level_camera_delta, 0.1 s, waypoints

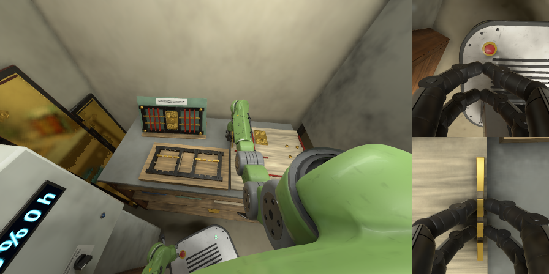R 175 702 570, 0 100 0, -99 0 12, 6, tips 18 -10 147, 18 11 147, -18 10 148, -18 -12 147. L -194 1007 -19, 0 100 0, 92 0 38, 0, tips 18 9 146, 18 -4 146, -18 -6 146, -18 7 146. Base. Head -22 50. Camera 1500, 0 77 64, 100 0 0

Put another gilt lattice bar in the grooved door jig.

R499501500500500500494t500516491i500476486m500474485r500524487 L500500501t500498499i500503498m500504499r500496499 B499500500 E504500
